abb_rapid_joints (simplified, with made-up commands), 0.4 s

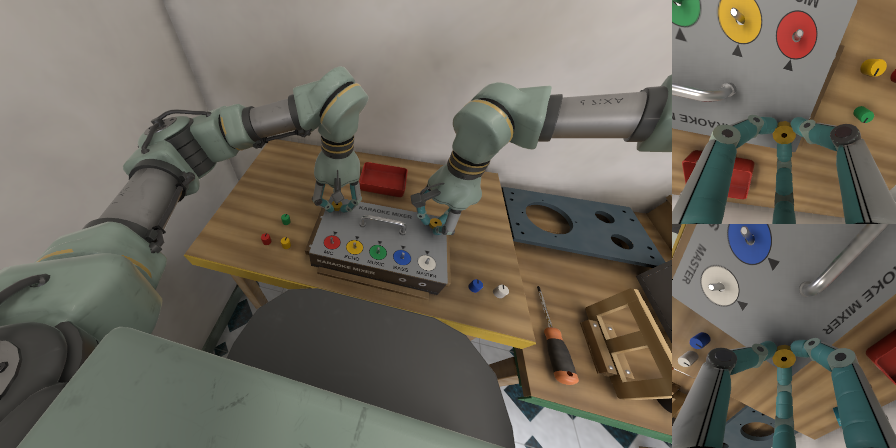R joints 110 26 -114 105 -101 85 -144, 474 -109 78, 0 0 -100, 98 22 0, 20, tips 0 -18 146, 16 8 146, -15 10 146. L joints 80 29 -72 106 -143 132 162, 473 115 78, 0 0 -100, -71 71 0, 19, tips 0 17 146, 15 -9 146, -16 -9 145. Torso joints 270. Base. Camera 99 19 498, 59 16 -79, 25 -97 0
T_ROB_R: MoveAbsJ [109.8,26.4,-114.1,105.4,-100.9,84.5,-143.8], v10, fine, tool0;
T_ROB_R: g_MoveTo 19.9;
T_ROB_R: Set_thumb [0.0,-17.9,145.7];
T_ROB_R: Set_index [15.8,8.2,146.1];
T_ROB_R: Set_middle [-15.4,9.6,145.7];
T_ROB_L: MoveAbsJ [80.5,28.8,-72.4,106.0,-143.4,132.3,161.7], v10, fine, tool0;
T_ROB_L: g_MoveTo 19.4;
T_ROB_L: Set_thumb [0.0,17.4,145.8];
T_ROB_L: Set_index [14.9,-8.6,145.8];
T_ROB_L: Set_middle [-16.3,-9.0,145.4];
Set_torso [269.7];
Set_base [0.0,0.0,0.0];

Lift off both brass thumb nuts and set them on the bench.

T_ROB_R: MoveAbsJ [111.1,26.1,-115.2,105.4,-99.4,83.8,-168.9], v20, fine, tool0;
T_ROB_R: g_MoveTo 4.9;
T_ROB_R: Set_thumb [0.0,-4.9,138.9];
T_ROB_R: Set_index [-1.7,-2.7,135.3];
T_ROB_R: Set_middle [2.5,0.7,135.1];
T_ROB_L: MoveAbsJ [80.2,28.5,-71.3,105.8,-144.7,134.2,167.8], v20, fine, tool0;
T_ROB_L: g_MoveTo 4.5;
T_ROB_L: Set_thumb [0.0,6.5,140.9];
T_ROB_L: Set_index [-1.2,-2.5,137.7];
T_ROB_L: Set_middle [-3.4,1.2,138.5];
